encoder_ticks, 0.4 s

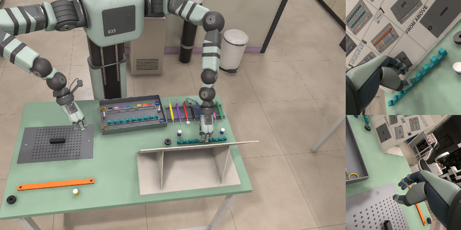R joints 143 73 13 134 30 27 -61, 404 -288 122, 0 2 -100, 98 19 1, 23, tips 13 21 105, 20 57 105, 5 57 105, -8 34 55. L joints 99 27 39 78 15 6 -52, 620 179 49, 1 0 -100, -94 33 -1, 23, tips 13 -22 105, 20 -57 105, 5 -57 105, -8 -34 56. Torso joints 834. Base. Camera 1139 -370 1048, -52 38 -77, 47 87 11
3680,2883,2198,3572,2391,2358,1354,23,13,21,105,20,57,105,5,57,105,-8,34,55,3176,2351,2492,2935,2218,2119,1455,23,13,-22,105,20,-57,105,5,-57,105,-8,-34,56,834,0,0,2048

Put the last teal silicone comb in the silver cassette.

3828,3179,2280,3467,2666,2222,1090,24,13,21,105,20,57,105,5,57,105,-8,34,56,3174,2351,2492,2932,2218,2117,1454,23,13,-21,105,20,-57,105,5,-57,105,-8,-33,55,835,0,0,2048
